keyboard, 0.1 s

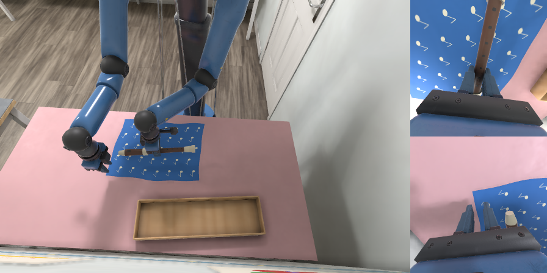R -369 770 303, 0 100 0, 7 0 100, 24. L -176 785 383, 1 100 0, 8 0 -100, 22. Camera 1624, 3 86 51, 100 -4 0

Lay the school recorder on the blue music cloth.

L> a3 f7 w1 e2 x22
